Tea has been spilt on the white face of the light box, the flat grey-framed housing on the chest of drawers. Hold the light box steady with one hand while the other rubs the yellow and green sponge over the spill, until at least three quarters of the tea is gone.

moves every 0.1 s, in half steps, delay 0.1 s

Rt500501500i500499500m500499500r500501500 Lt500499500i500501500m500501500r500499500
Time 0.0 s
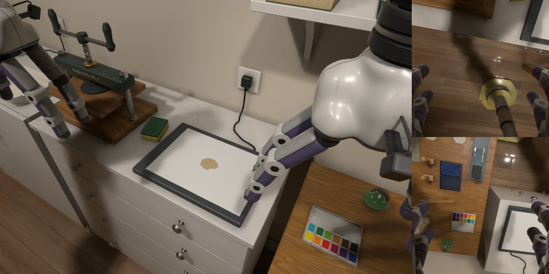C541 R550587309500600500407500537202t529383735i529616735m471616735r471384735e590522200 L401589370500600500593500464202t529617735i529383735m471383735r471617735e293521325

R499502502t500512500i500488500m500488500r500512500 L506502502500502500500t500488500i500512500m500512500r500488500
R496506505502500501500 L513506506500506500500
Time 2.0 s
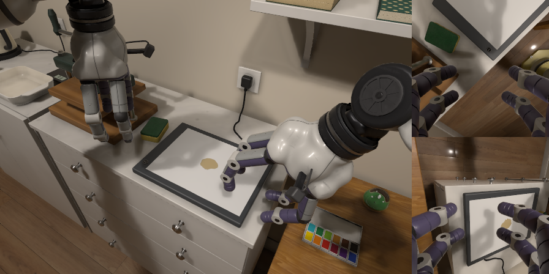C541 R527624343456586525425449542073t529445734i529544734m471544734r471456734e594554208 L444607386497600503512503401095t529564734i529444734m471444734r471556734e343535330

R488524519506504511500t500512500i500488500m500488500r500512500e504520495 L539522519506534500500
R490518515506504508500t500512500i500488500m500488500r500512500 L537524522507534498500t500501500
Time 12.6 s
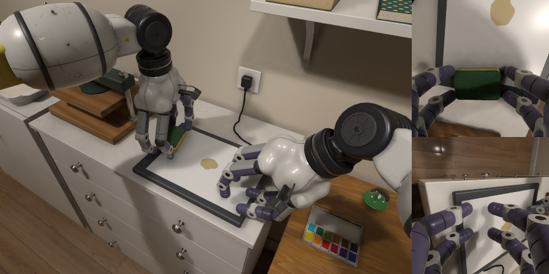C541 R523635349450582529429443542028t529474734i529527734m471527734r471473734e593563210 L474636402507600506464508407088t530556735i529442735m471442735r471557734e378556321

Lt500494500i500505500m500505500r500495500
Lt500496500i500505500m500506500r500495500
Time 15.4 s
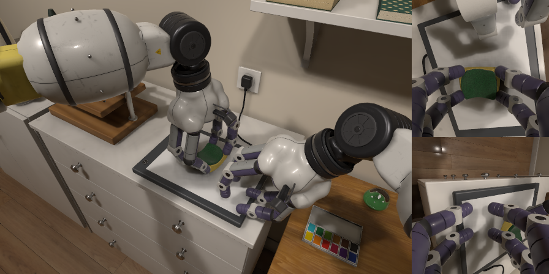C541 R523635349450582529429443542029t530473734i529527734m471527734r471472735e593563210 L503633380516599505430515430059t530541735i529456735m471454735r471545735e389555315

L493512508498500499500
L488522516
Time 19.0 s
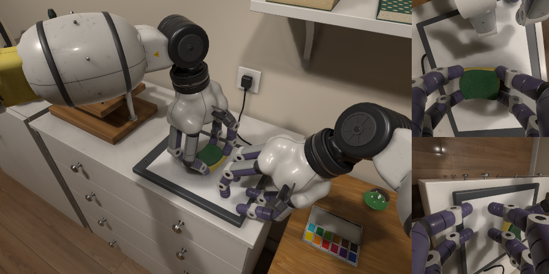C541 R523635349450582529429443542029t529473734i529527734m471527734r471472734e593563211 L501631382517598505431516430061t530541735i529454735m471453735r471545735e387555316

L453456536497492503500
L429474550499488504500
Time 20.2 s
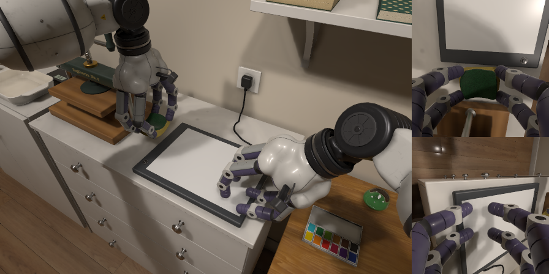C541 R523635349450582529429443542029t530473734i529527734m471527734r471473735e593563211 L457629412505600506453507412061t530541735i529454735m471453735r471545735e368553325

L486546522
Rr500500499 L495544517
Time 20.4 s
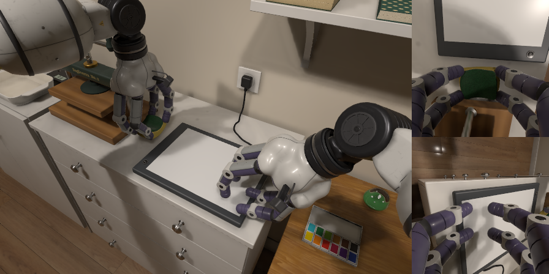C541 R523635349451582529429443542029t530473734i529527734m471527734r471473735e593563211 L455634414505600506453507412061t530541735i529454735m471453735r471545735e368555326

L501536511
Rr500499500 L501530508
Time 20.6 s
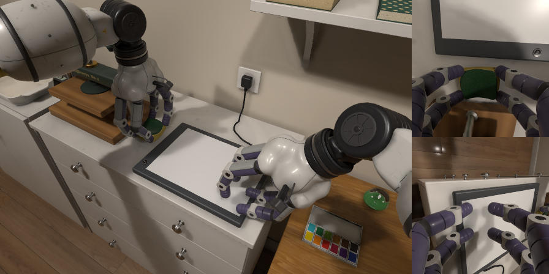C541 R523635349450582529429443542029t530473734i529527734m471527734r471473734e593563211 L455638415505600505453507412061t530541735i529454735m471453735r471545735e370558325

Rt500492503 L500522506
L500514506
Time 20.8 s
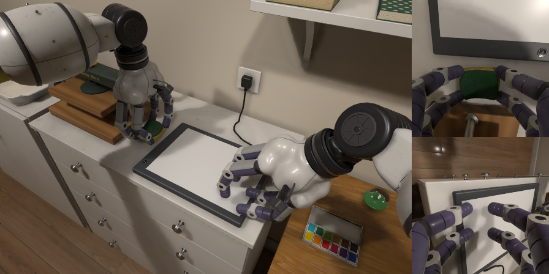C541 R523635349450582529429443542029t530473734i529527734m471527734r471473734e593563211 L455640416505600506453507412061t530541735i529454735m471453735r471545735e370559325

L500508503
hold
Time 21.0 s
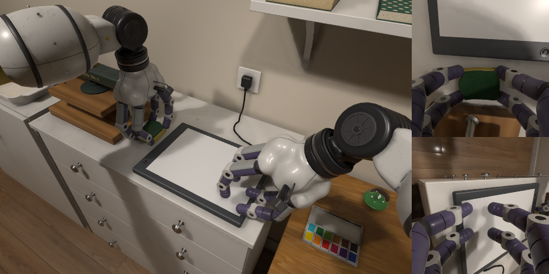C541 R523635349450582529429443542029t530473734i529527734m471527734r471472734e593563211 L455641416505600506453508412061t530541735i529454735m471453735r471545735e371559325

Rt500492503
hold
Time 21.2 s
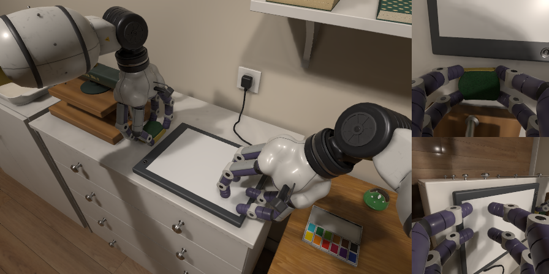C541 R523635349450582529429443542029t529473734i529527734m471527734r471472734e593563211 L455641416505600506453508412061t530541735i529454735m471453735r471545735e370559325

hold
Lt500505500i500497500m500498500r500503500
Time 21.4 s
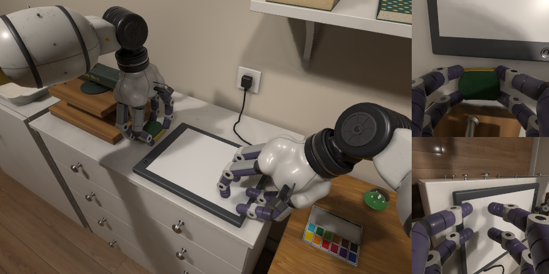C541 R523635349450582529429443542029t529473734i529527734m471527734r471472734e593563211 L455641416505600506453508412061t530541735i529454735m471453735r471545735e370559325

Lt500519500i500484500m500485500r500516500
Lt500528500i500476500m500477500r500525500
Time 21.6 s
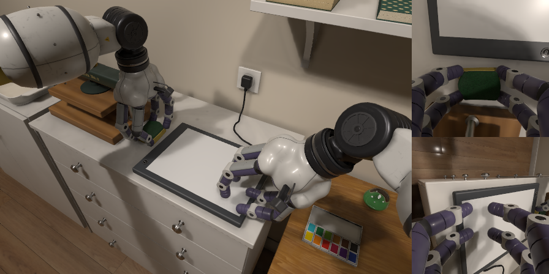C541 R523635349450582529429443542029t529473734i529527734m471527734r471472734e593563211 L455641416505600506453508412076t530550735i529448735m471447735r471551735e370559325

Lt500525499i500478499m500479499r500523499
Lt500513499r500514499
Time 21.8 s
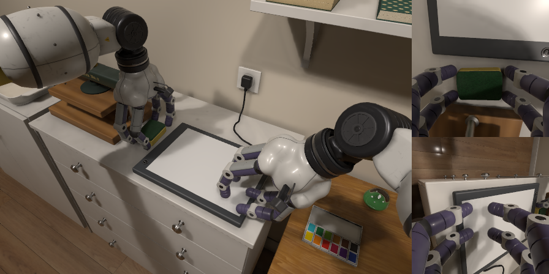C541 R523635349450582528429443542029t529473734i529527734m471527734r471472734e593563211 L455641416504600506453508412116t530572735i529430735m471430735r471571735e370559325

Lr500505499
Li500499500m500499500
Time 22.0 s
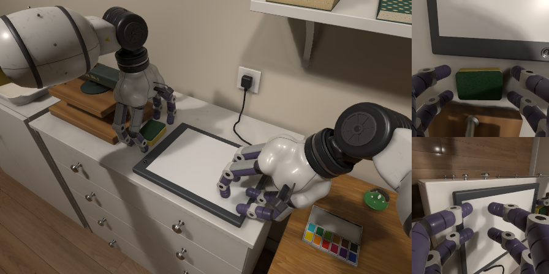C541 R523635349450582528429443542029t529473734i529527734m471527734r471472734e593563211 L455641416504600506453508412121t530573734i529427734m471427734r471573735e370559325

hold
R500500500 L502490501
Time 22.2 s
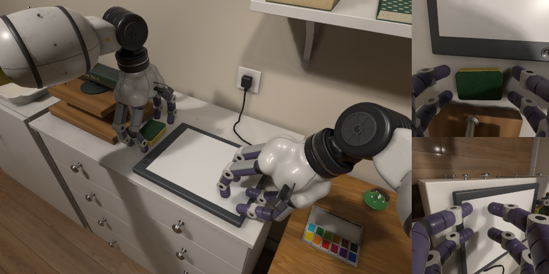C541 R523635349450582528429443542029t529473734i529527734m471527734r471472734e593563211 L455641416504600506453508412121t530573734i529427734m471427734r471573734e370559325

R500488500 L500476500
R501466496 L502450491
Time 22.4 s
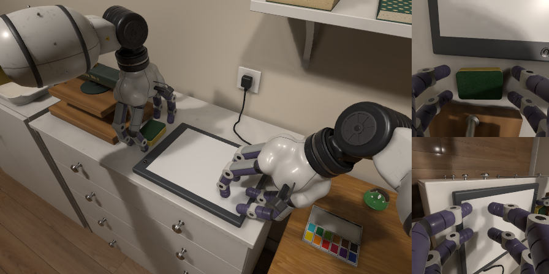C541 R523634349450582529429443542035t529467736i529527734m471527734r471472735e593563211 L455638416504600506453508412120t530573734i529427734m471427734r471573734e370558325

R502442489e506468487 L502432480
R501430474t500504499 L493428462
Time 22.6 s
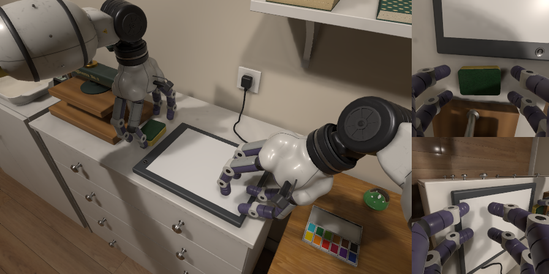C541 R523627347450582529430442542036t529466737i529527734m471527734r471472735e594560209 L455630414504600507453509412120t530573734i529427734m471427734r471573734e368554326

R502432462t500506498 L481436443
R506440454t500506498 L472446435
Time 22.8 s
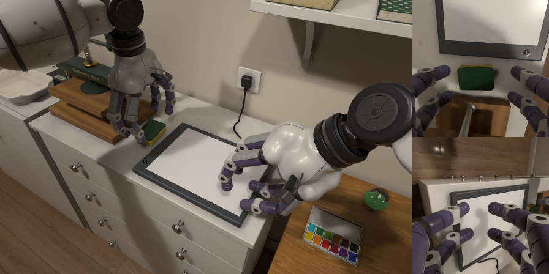C541 R523622344451582530429443542033t529469736i529528734m471528734r471472735e596557206 L454625409504600508453509412120t530573734i529427734m471427734r471573734e359550329

R507446447 L467452431
R507456447e519478458 L466458436e431468514
